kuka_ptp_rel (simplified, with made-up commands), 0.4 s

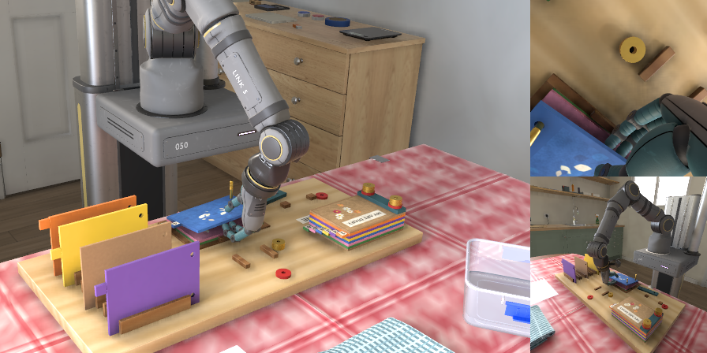R joints 25 53 25 95 -33 67 21, 365 -50 63, -90 -6 -44, 45 -16 -88, 17, tips 12 25 104, 18 53 105, 3 56 105. Torso joints 564. Base. Camera 1249 -648 600, -73 56 -39, 59 81 4

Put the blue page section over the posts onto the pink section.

PTP_REL {A1 7.85, A2 -13.45, A3 0.67, A4 19.69, A5 -5.31, A6 -30.48, A7 -0.26}
GRIP(16.4)
SET_middle({middle_x -0.3, middle_y -3.7, middle_z 0.0})
